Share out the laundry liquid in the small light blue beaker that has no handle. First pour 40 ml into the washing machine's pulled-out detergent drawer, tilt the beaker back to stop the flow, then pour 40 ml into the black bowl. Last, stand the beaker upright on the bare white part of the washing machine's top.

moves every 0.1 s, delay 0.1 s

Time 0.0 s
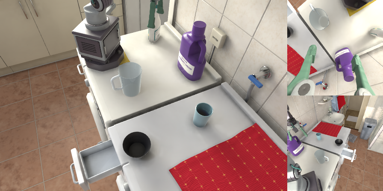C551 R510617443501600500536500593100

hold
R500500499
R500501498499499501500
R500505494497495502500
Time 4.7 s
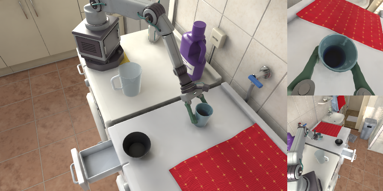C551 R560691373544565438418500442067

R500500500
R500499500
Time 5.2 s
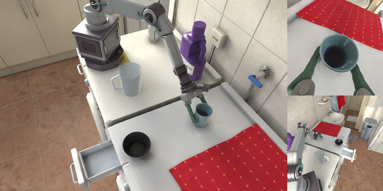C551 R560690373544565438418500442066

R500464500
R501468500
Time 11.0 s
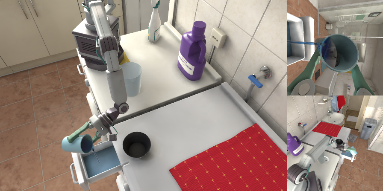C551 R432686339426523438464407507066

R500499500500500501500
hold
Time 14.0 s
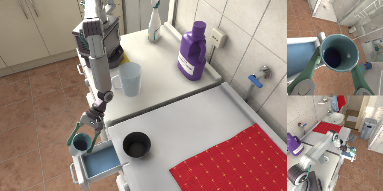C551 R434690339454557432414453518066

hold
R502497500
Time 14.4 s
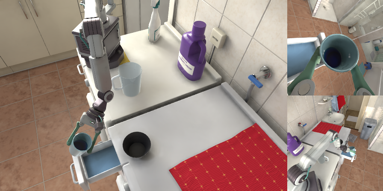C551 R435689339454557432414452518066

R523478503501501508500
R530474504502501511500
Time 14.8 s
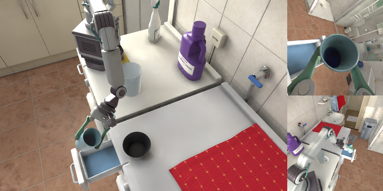C551 R447679340444551435423439518066

R539487506503501514500
R539493506503501513500
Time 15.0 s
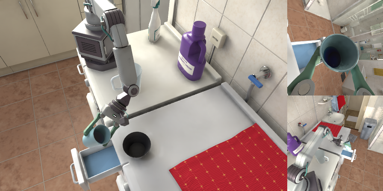C551 R456676342438546436430431517066

R538494505503501513500
R534495505502501512500
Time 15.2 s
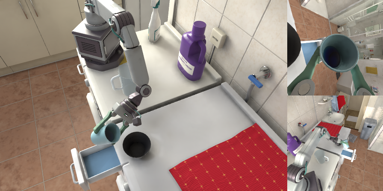C551 R466674343432541439439422516066

R527497504502501509500
R517498502501500506500
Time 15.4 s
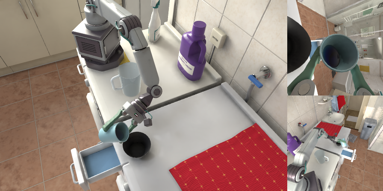C551 R470674344430538440443419516066

R509498501501500503500
hold
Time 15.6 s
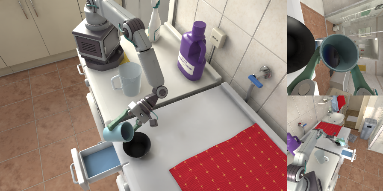C551 R472674344429537440445418515066

hold
hold
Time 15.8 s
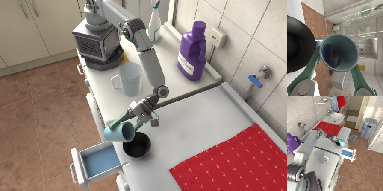C551 R472674344429537440445418515066

hold
hold
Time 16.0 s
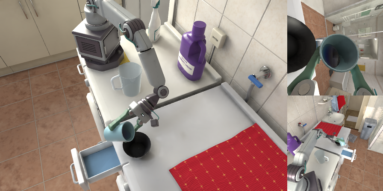C551 R472674344429537440445418515066

hold
hold
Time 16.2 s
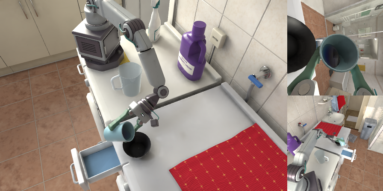C551 R472674344429537440445418515066

hold
hold
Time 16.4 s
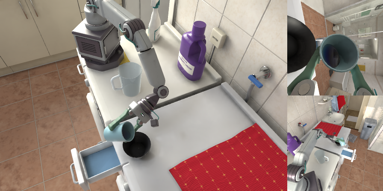C551 R472674344429537440445418515066

hold
R500499500500500501500
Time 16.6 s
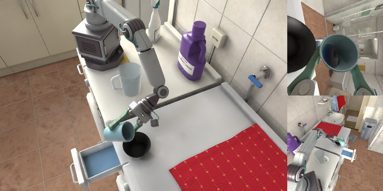C551 R472674344429537440445418515066

R499499500500499503500
R498499500501499506500
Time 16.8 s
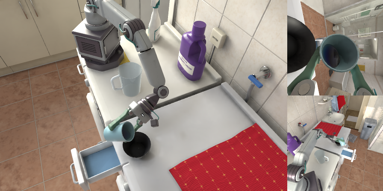C551 R472673344428535440447417515066

R497499500502500509500
R497497499503500512500
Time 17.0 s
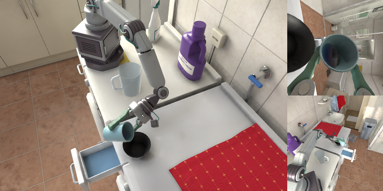C551 R471673344426530441454412513066

R499494499504500513500
R500493500503500512500
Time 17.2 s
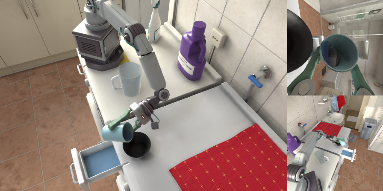C551 R471672344423526441461409511066

R501494500502500511500
R501495499502500509500
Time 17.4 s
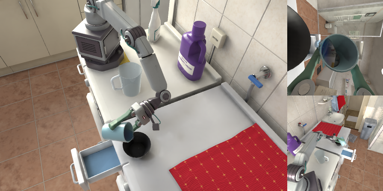C551 R471671344421521442469406509066

R501497500502500506500
R500498500501500504500
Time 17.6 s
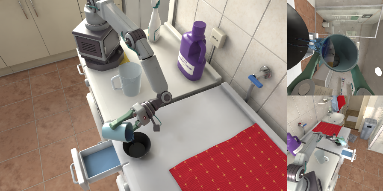C551 R472670344420517442474404507066

R500498500500500503500
R500498499500500502500
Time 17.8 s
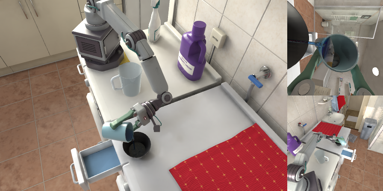C551 R471670344420516442476403507066

R501498500501500502500
R500498500501500503500
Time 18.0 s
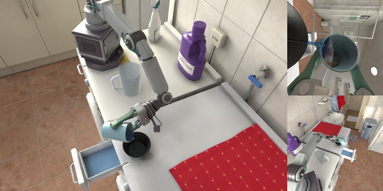C551 R472669344420515442477403507066

R500498500501500503500
R500498500501500503500
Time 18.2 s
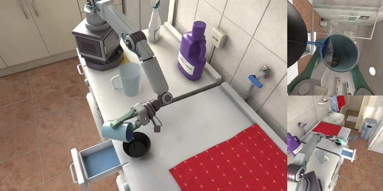C551 R472669344419514442479402506066

R501498500501500503500
R501499500500500503500
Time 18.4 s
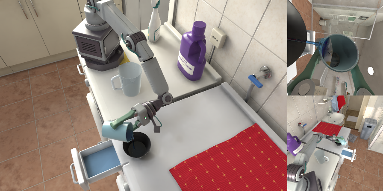C551 R472669344419512442481402505066

R501499500500500502500
hold
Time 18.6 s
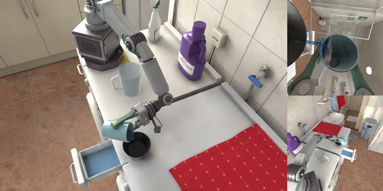C551 R472669344419511442483402505066

R500499499500500501500
R500499499500500501500
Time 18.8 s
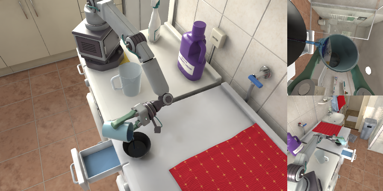C551 R472669344419511442483402505066

hold
hold
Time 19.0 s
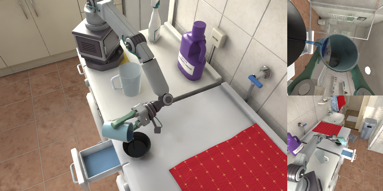C551 R472669344419510442484401505066

hold
hold
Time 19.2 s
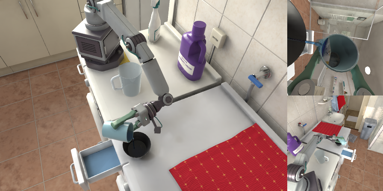C551 R472668344419510442484401505066

hold
R500500501500500499500
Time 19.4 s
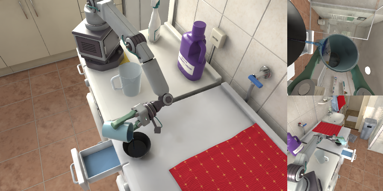C551 R472668344419510442484401505066

R499502501499500496500
R498505500498500490500
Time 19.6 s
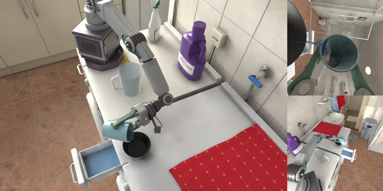C551 R472669344419513442480402506066

R498508500496500484500
R498508501494500477500
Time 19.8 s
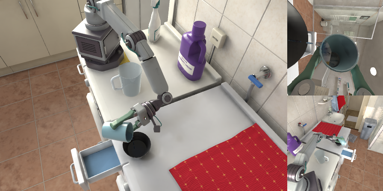C551 R471671344422522441466406510066

R499507501493500471500
R500502500492500468500
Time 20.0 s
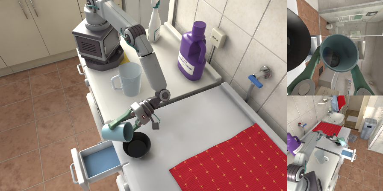C551 R471672344427532440451414513066

R503497499491501467500
R505496499492501467500
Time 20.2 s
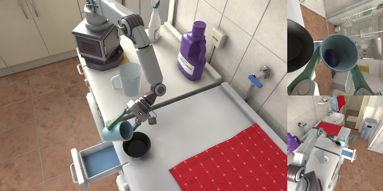C551 R472672344437545437431430519066

R506498499492500469500
R506500499493500474500
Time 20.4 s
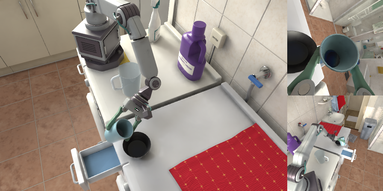C551 R473671343449555434417449522066

R506501499495500480500
R504500499497501488500
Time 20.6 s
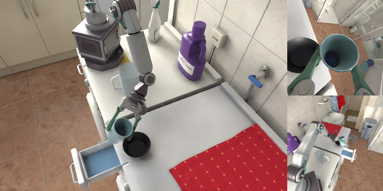C551 R474672343458560432410464524066

R502500499498501494500
R501500499499500498500
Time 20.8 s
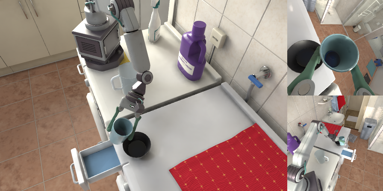C551 R475672343461561431408469525066

R500500500
hold
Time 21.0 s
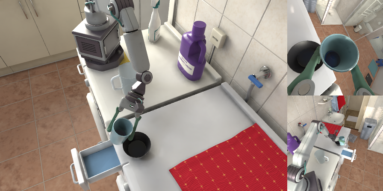C551 R475672343461561431408469525066

hold
hold
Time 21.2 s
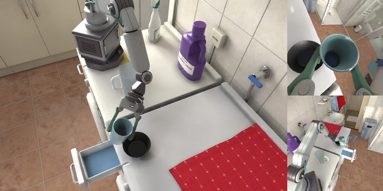C551 R475672343461561431408469525066

hold
hold
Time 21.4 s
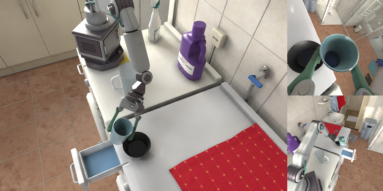C551 R475672343461561431408469525066

hold
hold
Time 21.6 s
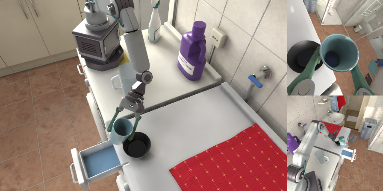C551 R475672343461561431408469525066

R504499501500500499500
R510498503499500497500
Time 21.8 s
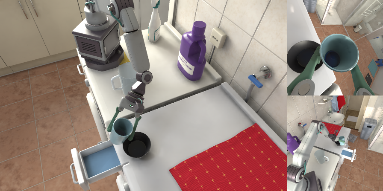C551 R475672343461561431408469525066

R522496508498499493500
R535495512497499490500
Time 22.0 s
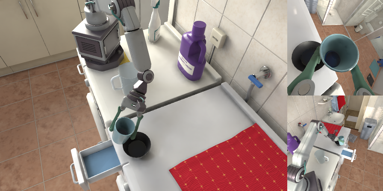C551 R480671345464562430407474525066

R545494516497499488500
R549494517497499488500
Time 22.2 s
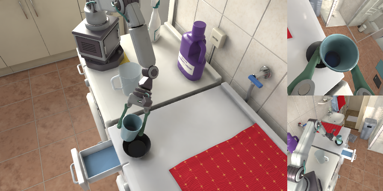C551 R489670348470563428405483525066

R550496518498498488500
R550500518498498489500
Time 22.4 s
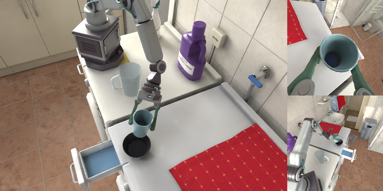C551 R500669352477564427403492524066

R545507517498499492500
R537516515499499496500
